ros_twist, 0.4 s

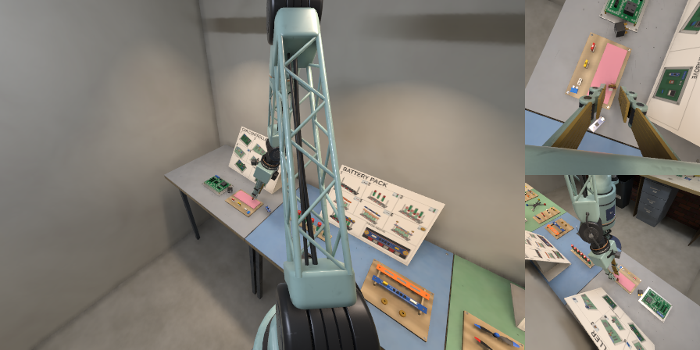R 584 -454 78, 32 4 -94, 22 -97 4, 31. Base. Camera 36 144 833, 51 -60 -62, -76 -65 0

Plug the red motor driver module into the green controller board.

twist: {linear: {x: 0.013, y: 0.004, z: -0.037}, angular: {x: 0.09, y: -0.01, z: -0.01}}
gripper: {position: 0.031}
cmd_vel: {linear: {x: 0.000, y: 0.000}, angular: {z: 0.000}}
